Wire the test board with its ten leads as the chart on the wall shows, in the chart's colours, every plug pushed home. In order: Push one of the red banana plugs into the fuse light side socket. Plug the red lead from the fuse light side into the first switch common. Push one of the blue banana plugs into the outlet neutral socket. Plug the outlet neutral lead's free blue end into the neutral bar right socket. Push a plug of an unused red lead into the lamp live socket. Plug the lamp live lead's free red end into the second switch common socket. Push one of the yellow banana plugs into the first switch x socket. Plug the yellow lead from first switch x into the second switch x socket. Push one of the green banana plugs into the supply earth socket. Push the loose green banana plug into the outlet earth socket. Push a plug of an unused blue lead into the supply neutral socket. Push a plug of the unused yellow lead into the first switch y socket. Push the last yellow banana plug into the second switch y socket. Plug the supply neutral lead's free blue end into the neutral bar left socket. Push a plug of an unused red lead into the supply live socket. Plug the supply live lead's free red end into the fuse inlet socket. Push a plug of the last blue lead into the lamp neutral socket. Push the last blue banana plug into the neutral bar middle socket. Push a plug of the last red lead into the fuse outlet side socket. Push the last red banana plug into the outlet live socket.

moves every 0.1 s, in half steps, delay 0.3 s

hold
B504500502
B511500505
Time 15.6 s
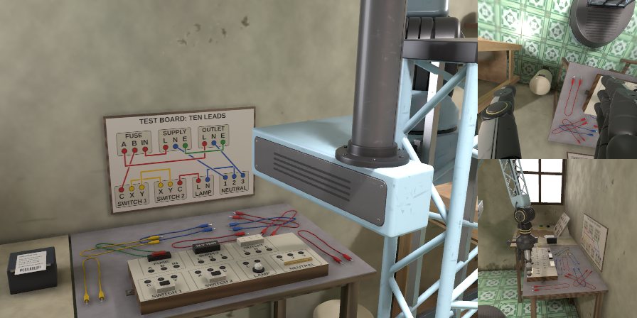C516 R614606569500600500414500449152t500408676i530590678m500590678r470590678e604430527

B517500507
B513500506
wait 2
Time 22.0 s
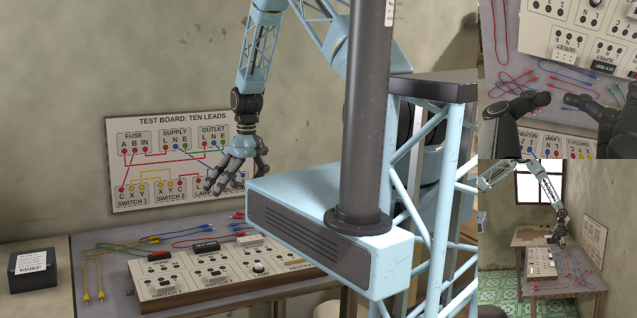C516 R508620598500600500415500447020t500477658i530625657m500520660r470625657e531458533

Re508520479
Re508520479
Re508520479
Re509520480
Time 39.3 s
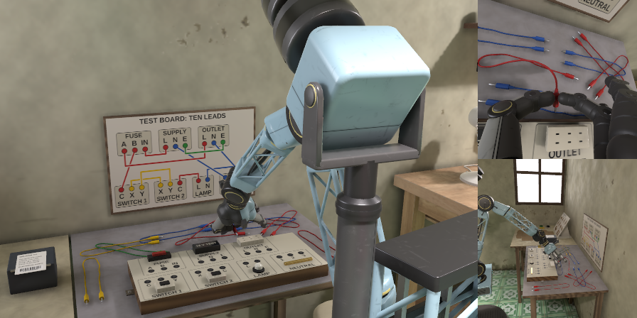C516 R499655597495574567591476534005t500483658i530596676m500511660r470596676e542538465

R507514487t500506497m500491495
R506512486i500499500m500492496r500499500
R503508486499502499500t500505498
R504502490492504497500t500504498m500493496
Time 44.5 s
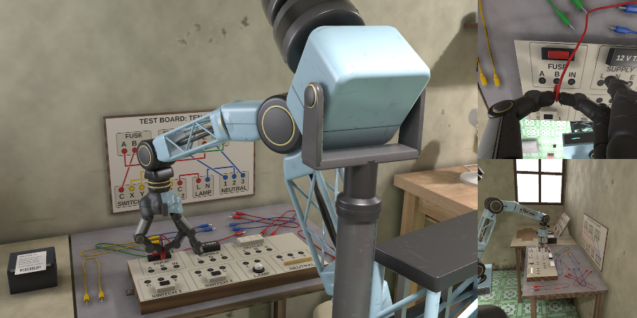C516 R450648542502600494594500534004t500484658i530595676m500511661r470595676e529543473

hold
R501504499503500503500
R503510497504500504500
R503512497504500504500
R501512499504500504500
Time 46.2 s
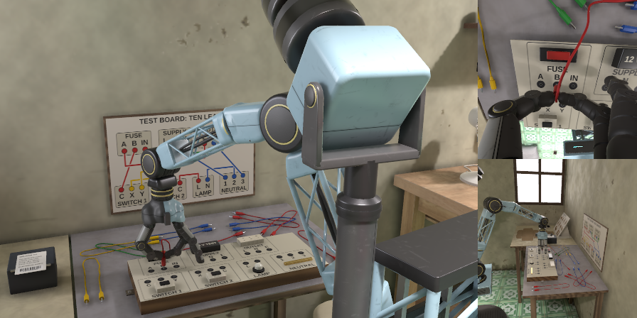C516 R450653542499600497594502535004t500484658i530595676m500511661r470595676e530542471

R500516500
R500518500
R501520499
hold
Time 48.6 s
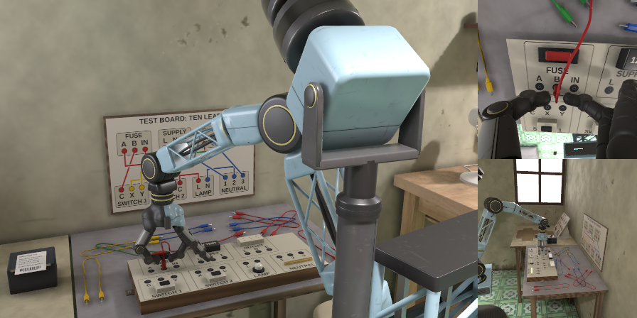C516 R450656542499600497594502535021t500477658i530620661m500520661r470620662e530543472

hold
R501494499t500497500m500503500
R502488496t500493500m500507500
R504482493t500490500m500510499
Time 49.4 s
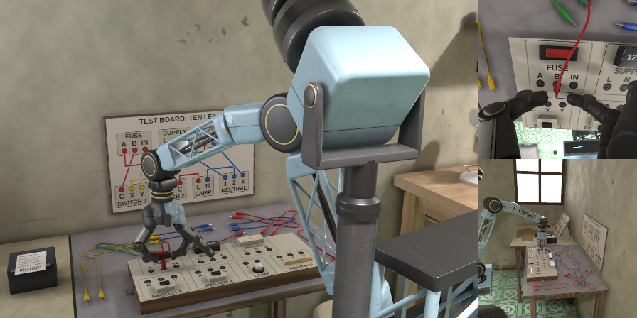C516 R451653541499600497594502535035t500470658i530624657m500528660r470625657e531542471

R509468483t500498503m500497496
R510466490500496500500t500508493m500491492
R513466502500492500500t500512492m500489493
R526470530500480497500t500512493m500490498
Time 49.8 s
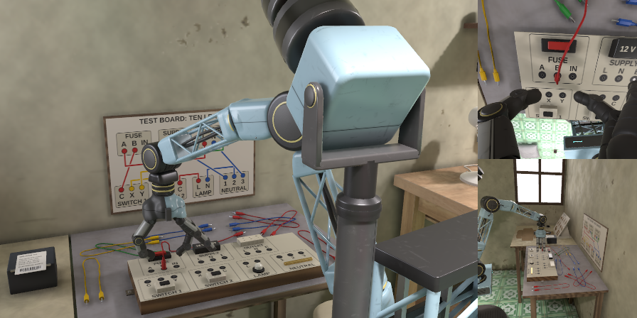C516 R452646537499600497594502534057t500459666i530624657m500539667r470625657e535540467

R538480560500466497500t500506497m500490500
R549490583500452497500m500495500
R553496590501444499500t500501500m500495500
R556500593503438497500t500504501
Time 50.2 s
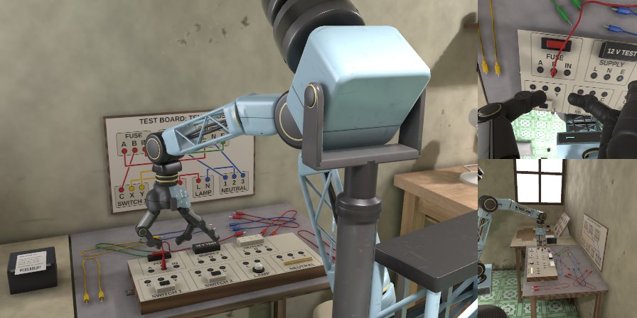C516 R456641540500600498590501543033t500470658i530624657m500527660r470625657e537539467

R557500595504434499500t500501500m500499499
R554500595504432499500t500505498i500497502m500494497r500497503
R554498595506432500500t500501500i500501500m500499500r500500501
R554500595504432499500i500501499m500501501
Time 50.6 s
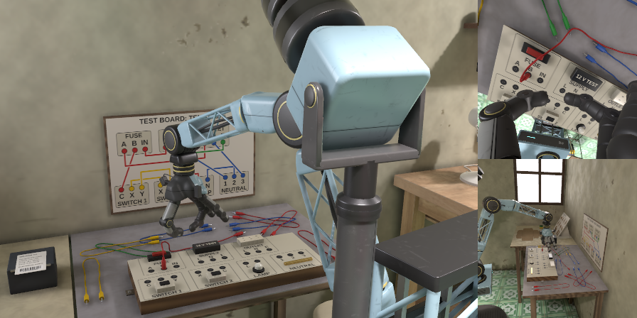C516 R468640560502600499561500579024t500473658i530624657m500521660r470625657e537541475

R557500595506432500500t500504499i500498502m500495498r500499501
R556500593506430500500t500501501i500501500m500501501r500500499
R556502593506432500500t500502500m500502501r500501499
R554504595504434502500r500502498
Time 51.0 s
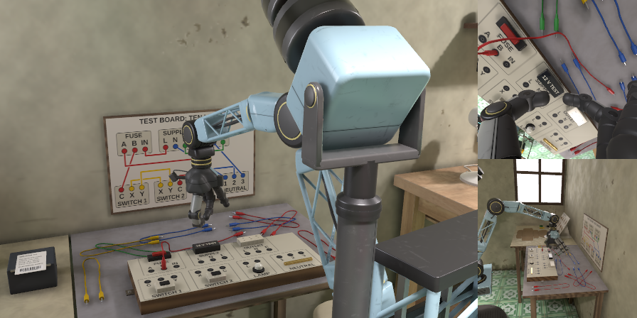C516 R479640580501600502518497598020t500475657i530624658m500519659r470624658e539544484

R554510592504436502500t500501500r500504496
R553522588504444502500
R550538582503454500500
R543552575501464501500r500503497
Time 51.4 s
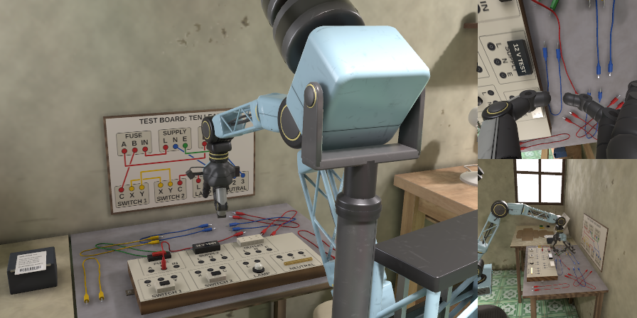C516 R488640596499600505477495597020t500477658i530625657m500520660r470622659e541546492

R538560563501472501500r500503497
R526564545501482501500
R514566523503490500500
R504558507r500503497
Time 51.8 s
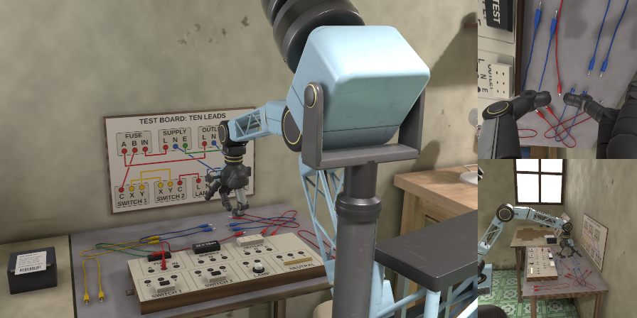C516 R498648612497600505448494585020t500477658i530625657m500520660r470621660e544552504

R503546500
R500524500
Rr500503497
R499498499
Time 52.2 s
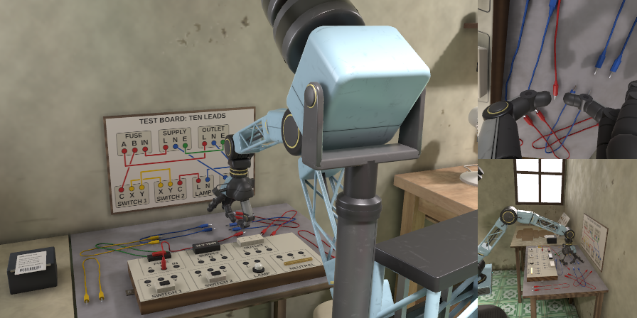C516 R501661616496600505443493582020t500477658i530625657m500520660r470620661e544556511

R500500500r500503497
Rr500503497
R500508500r500503497
R500520500r500503497
R500532500r500503497
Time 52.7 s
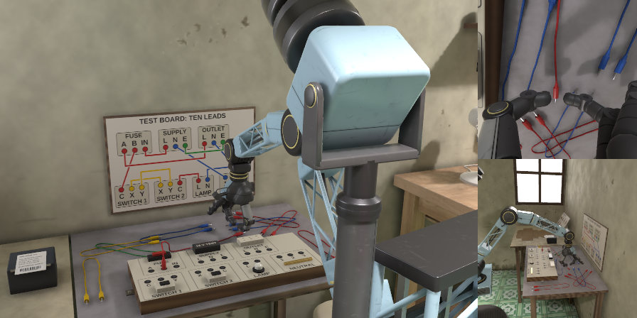C516 R501663616496600506443493582020t500477658i530625657m500520660r470618662e544556511

R501536501r500504496
R500530500
R501520499r500506495
R500510500
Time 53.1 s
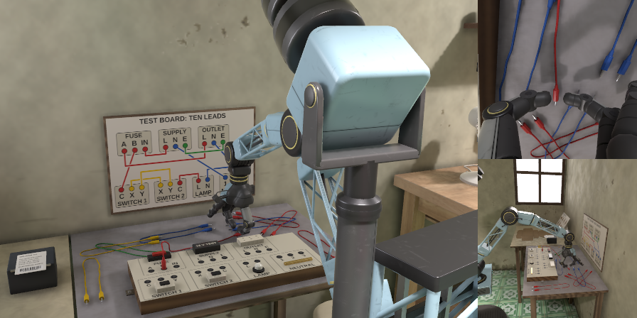C516 R501666616496600506443493582020t500477658i530625657m500520660r470616664e544557512

hold
R500502500r500505496
Rr500505496
R500502500r500505496
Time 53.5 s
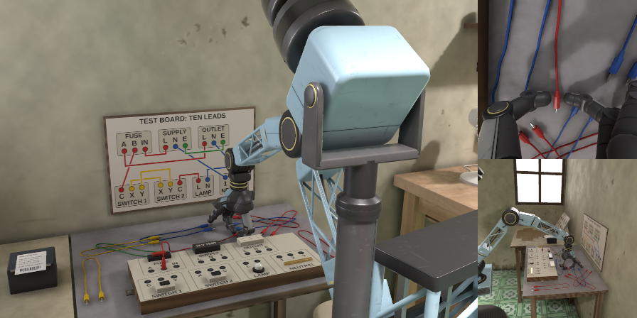C516 R501671616496600506443493582020t500478657i530625657m500520660r470617664e543558513

Rt500499501r500504496
hold
R500500500t500501501m500498500
Rt500504501m500495500
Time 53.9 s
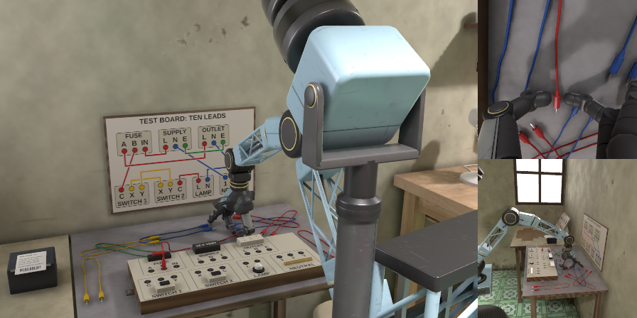C516 R501671616497600506443493582019t500478657i530625657m500520660r470622660e543558513

hold
Rt500504500m500495500
Rt500504500m500495500
Rm500495500
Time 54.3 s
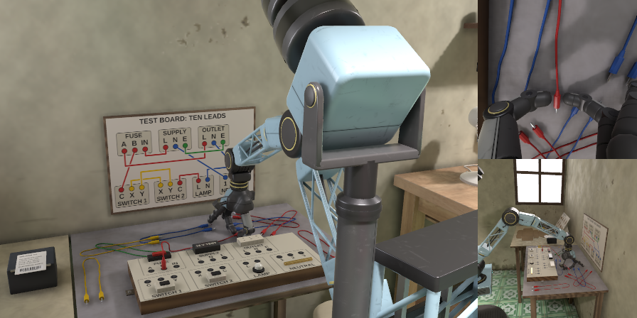C516 R501671616497600506443493582014t500480658i530625657m500517660r470624657e543558513

Rt500500501m500499500
Rt500500499i500498501m500498498r500499501
Rt500501498i500494505m500496497r500494505
Ri500493506r500493506
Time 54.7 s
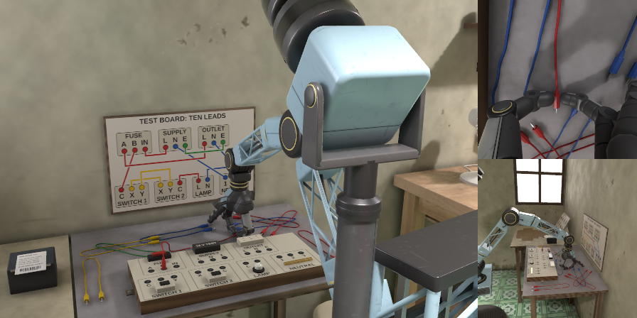C516 R501671616496600506443493582007t500483658i530625657m500513660r470624657e543558513

Rt500502499i500492506m500495498r500492506
Ri500492506r500492506
Ri500492506r500492506
Rt500503499i500492505r500492505
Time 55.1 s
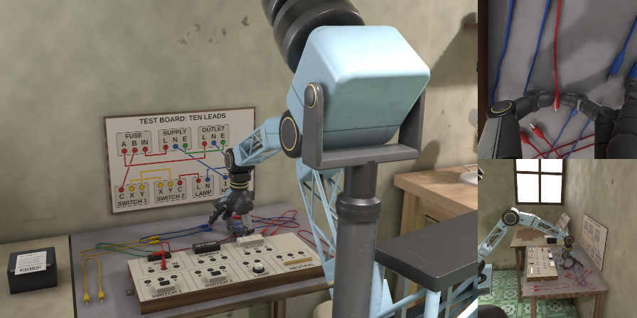C516 R501671616496600506443493582007t500483657i530620661m500513659r470620661e543558513

Ri500493504r500492505
R500498500i500498501r500498501
R500496500i500502499r500502499
R500490500i500504497r500504497
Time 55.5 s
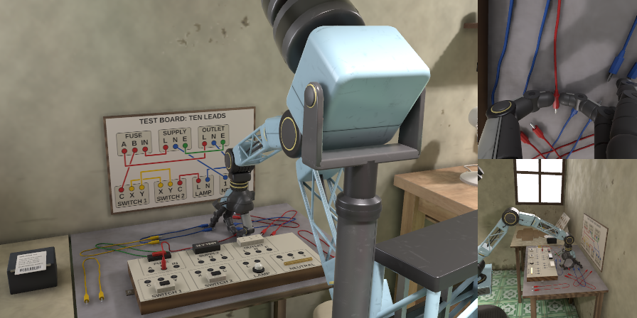C516 R501671616496600506443493582006t500483657i530610668m500512659r470610668e543558513

R500478500i500504497r500504497
R500458500
R500440500499500501500
R499422499t500504499i500499501m500494498r500500501
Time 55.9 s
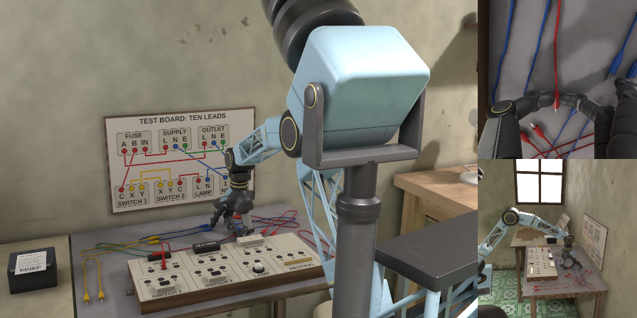C516 R501670616496600506443493582005t500483657i530610668m500512659r470609668e543558513

R492416491499500501500t500504498i500498502m500494497r500498502
R478420477498502504500t500505498i500497503m500493497r500496503
R463432464497502506500t500506497i500496503m500491496r500496503
R453442454494502508500i500496502m500491495r500496502
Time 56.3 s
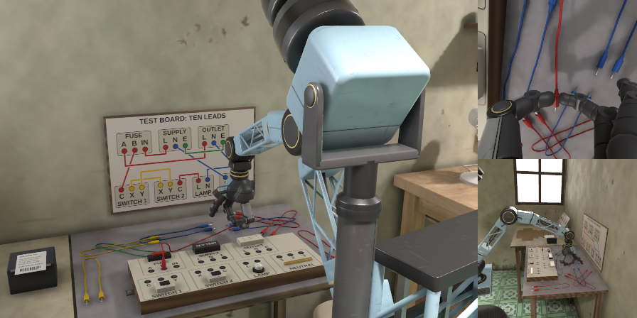C516 R501659616496600506443493582005t500483657i530612666m500512660r470612666e545556510

R448450445493502510500t500507497i500498501m500490495r500496502
R444462441493504513500t500507496i500497502m500489494r500497502
R438474435494504514500t500508496i500495503m500488494r500496502
R434488433493506515500m500487493r500495503
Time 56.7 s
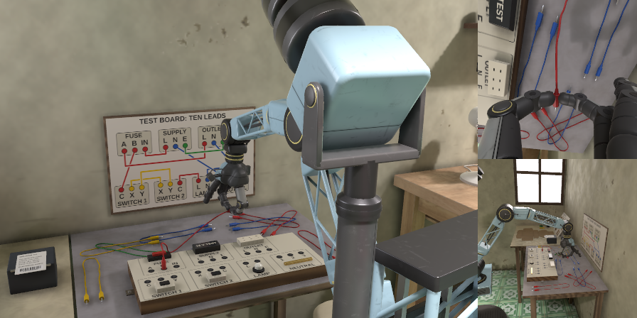C516 R494645610492600504444492582005t500484658i530608670m500512660r470608670e545551504

R434496433491506517500t500509495i500496502m500486492r500495502
R434498433491504517500i500496502r500495502
R434498430492504518500t500510494i500495502m500485491r500495502
R434498430492504518500
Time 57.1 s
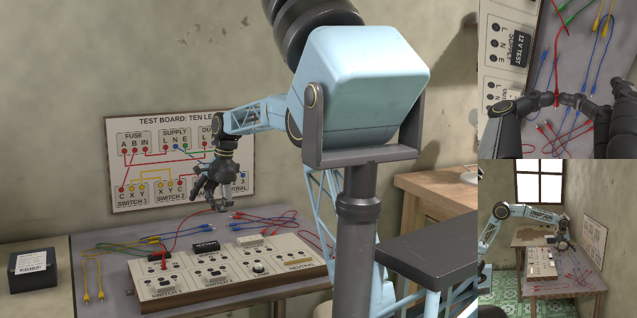C516 R480639596482598500448491585004t500484658i530603673m500511660r470602673e546547496

R434500430492504518500i500496502r500497502
R434500433492504518500
R435500432494506520500
R435498432494506520500
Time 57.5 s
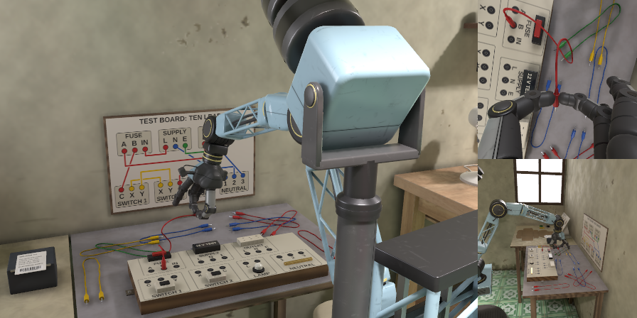C516 R468639584472596496451489587004t500484658i530598675m500511660r470597675e546545491

R435500432494504520500
R432498432494504520500
R434500430492504518500
R434500430492504518500
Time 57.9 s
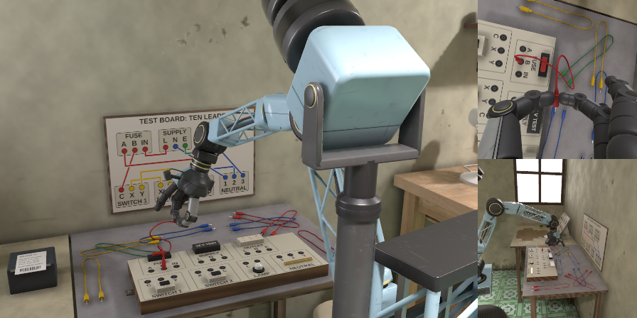C516 R454639570460591494456487589004t500484658i530596676m500511660r470595676e547542485

R435500432495504518500
R435502432495504518500
R434506430497502517500
R434510433497502514500
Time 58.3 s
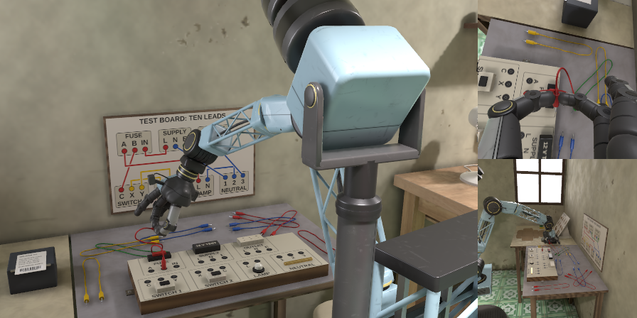C516 R440639556449586491460486591004t500484658i530595676m500511660r470595676e547541481

R438512435497502511500
R442516439498502510500
R455524452500502508500
R471534470
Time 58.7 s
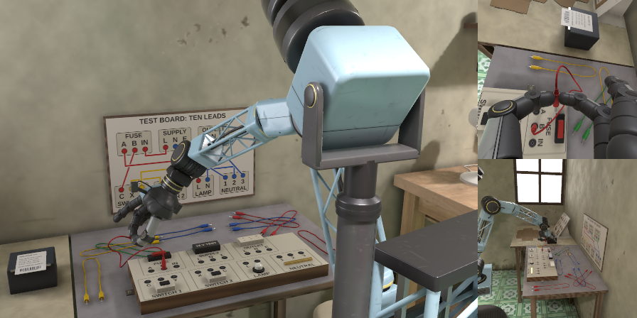C516 R427640543440579490464483592004t500484658i530595676m500511660r470595676e546540478

R489542488498500504500
R497546497
R501542499
R501536499500500500500
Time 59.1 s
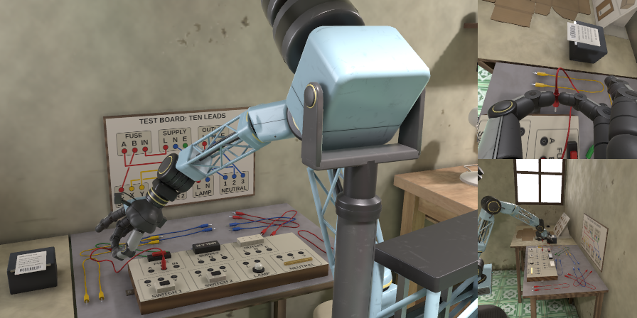C516 R417645533436576491466482592004t500484658i530595676m500511660r470595676e543541479

R501526501
hold
R500502500
hold
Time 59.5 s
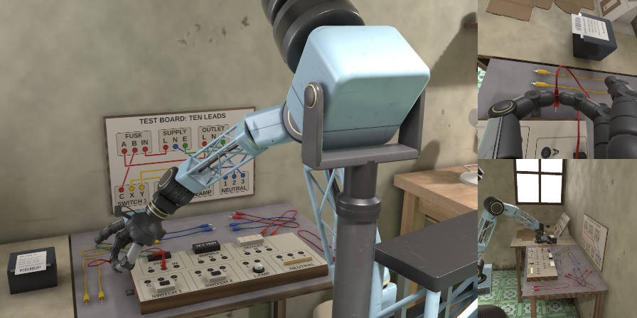C516 R417653533435575490466482592004t500484658i530595676m500511660r470595676e542542482

hold
R506506503
R511512503t500508495i500499500m500488493r500499500
R514516506t500507496m500490495
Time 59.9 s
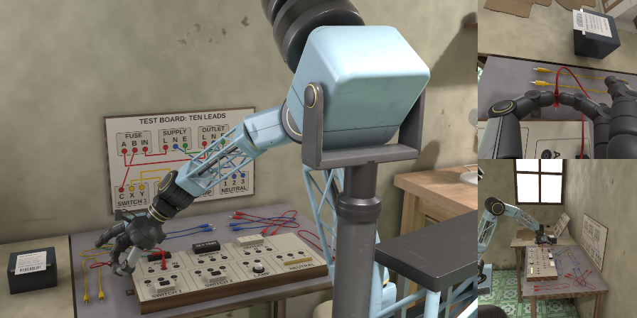C516 R417654533435575490466483592004t500484658i530595676m500511660r470595676e542542483

R514512506t500506496m500491495
R514510506t500505497m500492496
R515508505500500497500m500493496
R513502502503502489500m500494497
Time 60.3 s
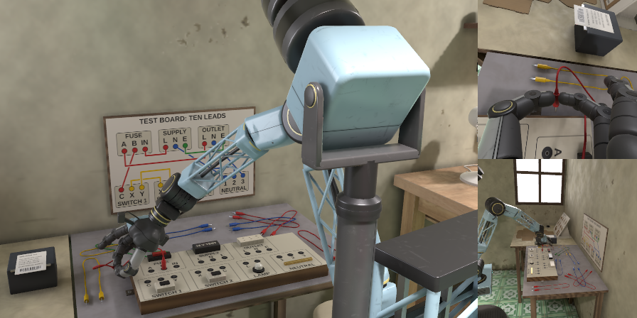C516 R419657534435575490466482592004t500484658i530594676m500511660r470594676e542543483

R508494500509504478500t500504497
R504490499512506472500r500501500
R503488500512506469500t500504498i500501500
R504492502512506469500i500502499m500494497r500502499
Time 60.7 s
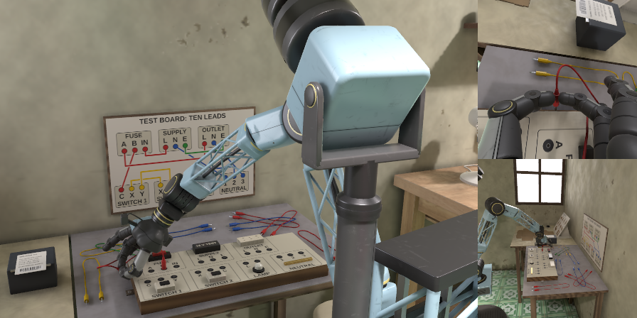C516 R421658534438578491466483592005t500484658i530594676m500512661r470594676e543542483

R504490502512506469500i500502499r500502499
R504492499512506469500i500502499r500502499
R504492499512504469500i500502499r500502499
R503494500512504469500i500502499r500502499
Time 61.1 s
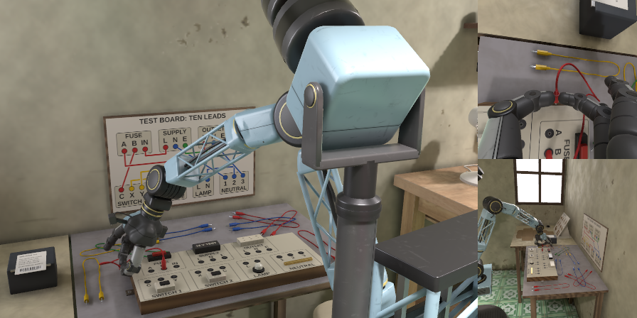C516 R423656535455589500466483592005t500484658i530596676m500512661r470596676e537541476

R504496502514506468500
R504496502514506468500
R506496500512506469500
R507496502512506469500
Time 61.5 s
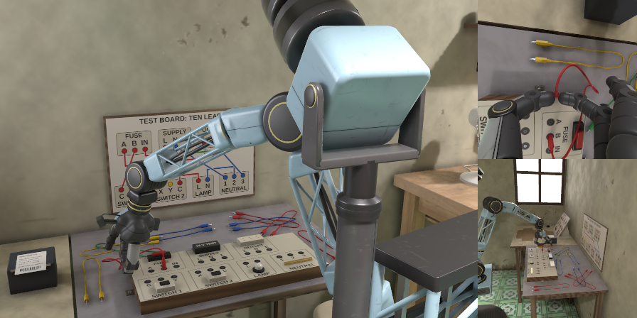C516 R424655535477597509466483592005t500484658i530598675m500512661r470598675e529542471

R504500502511506468500e459518509
R503498500511504468500i500502499r500502499e460522516
R506498503511504471500
R503498500509504480500
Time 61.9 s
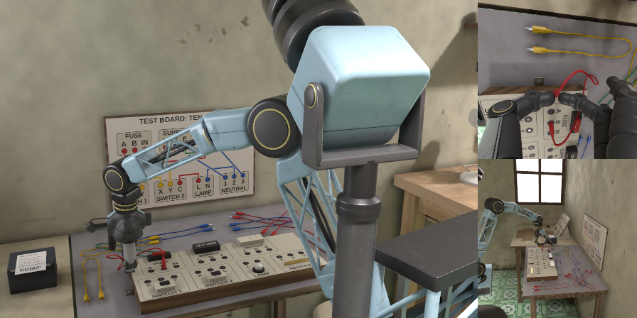C516 R426654536495598517466483592005t500484658i530598675m500512661r470598675e524544470

hold
hold
Rt500505497i500502499m500492496r500502499
R500498500t500509494i500504498m500486491r500504498
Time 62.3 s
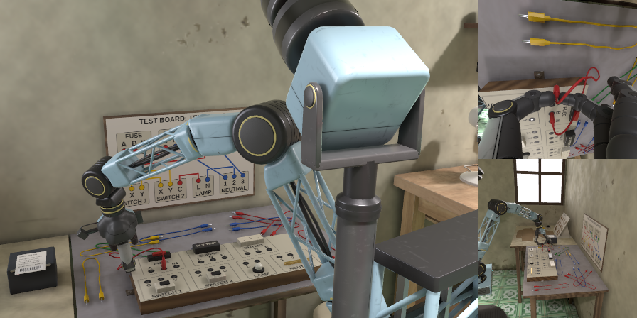C516 R427654536512597523466482592004t500484658i530600674m500512661r470600674e516548472

R499492499t500514491i500502499m500478485r500502499
R499482499t500515490i500498501m500477484r500498501
R494466497i500495503m500476484r500495503e510496507
R497448497500498500500i500494503r500494503e515494507
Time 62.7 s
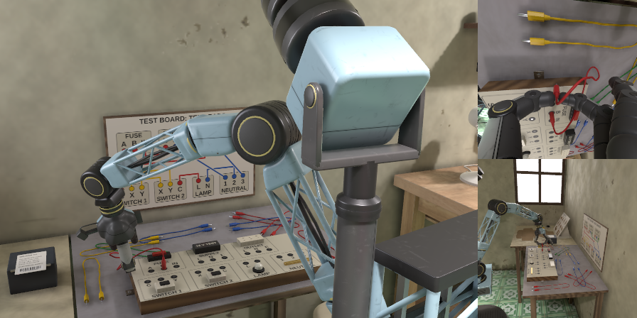C516 R427653536512597523466482592004t500484658i530602673m500512661r470602673e516548472

R506434494496494501500
R519430488491486503500i500497501r500497501
R542446477483470505500
R560472465477458508500
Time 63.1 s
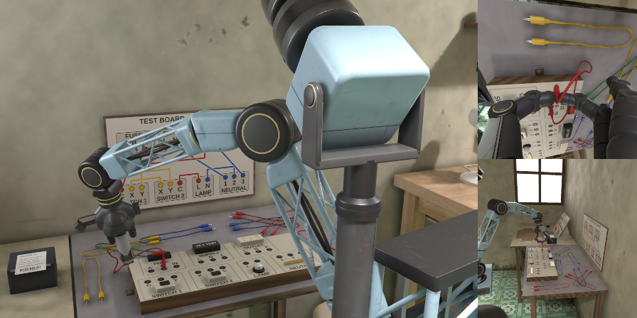C516 R426644535511597522465483592004t500484658i530597675m500512661r470597676e519547472

R567500464476456506500
R559520466477464505500
R536540480484478501500
R519546491492490500500
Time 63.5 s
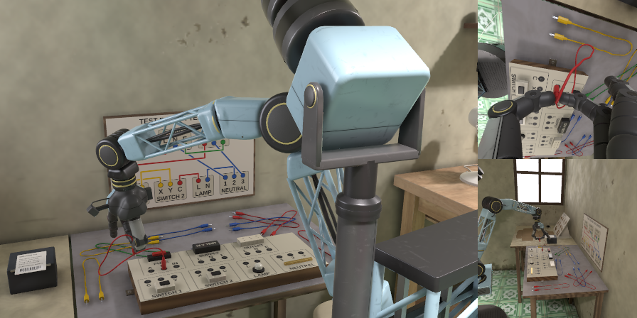C516 R435637530504599513447491584004t500484658i530595676m500512661r470595676e529542470

R506542497
R501532499
R503518500
hold
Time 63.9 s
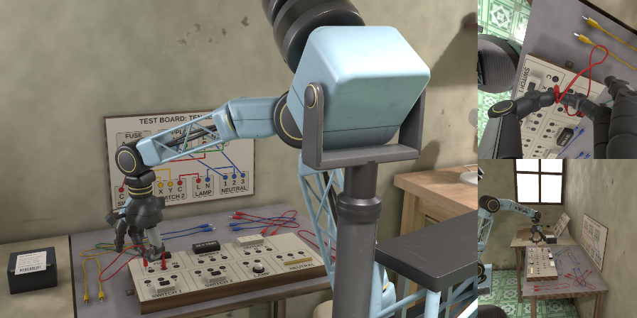C516 R441645526501600505435497576004t500484658i530595676m500512661r470595676e536540468

hold
hold
hold
hold
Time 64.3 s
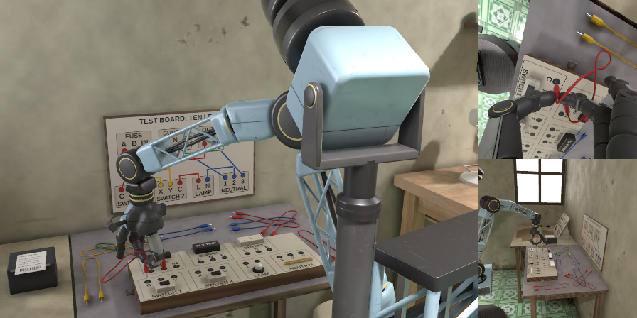C516 R441648526501600504435497576004t500484658i530595676m500512661r470595676e535540469

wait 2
R500504500
R500508500501500499500
R500514500503500497500
R500514500503500497500
